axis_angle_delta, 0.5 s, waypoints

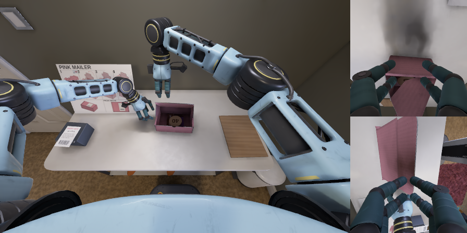R 498 50 275, -17 0 -98, -98 3 17, 4, tips 19 -10 131, 19 10 131, -19 10 131, -19 -11 131. L 517 149 98, 1 -34 -94, 100 3 0, 48, tips 18 32 131, 19 -32 131, -19 -32 131, -19 31 131. Base. Head 0 55. Camera 126 2 635, 57 0 -82, 0 -100 0

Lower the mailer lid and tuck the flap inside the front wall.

right position: -5.1 -0.1 -6.1; rotation: -0.05 -0.95 -0.29 7.6; gripper: 0.4; thumb: 0.0 0.0 0.0; index: 0.0 0.0 0.0; middle: 0.0 0.0 0.0; ring: 0.0 0.0 0.0
left position: 0.8 -1.9 -2.4; rotation: -0.01 -0.11 -0.99 2.6; gripper: 4.8; thumb: 0.0 0.0 0.0; index: 0.0 0.0 0.0; middle: 0.0 0.0 0.0; ring: 0.0 0.0 0.0
base: 0.0 0.0 0.0
head: -0.2 -0.1
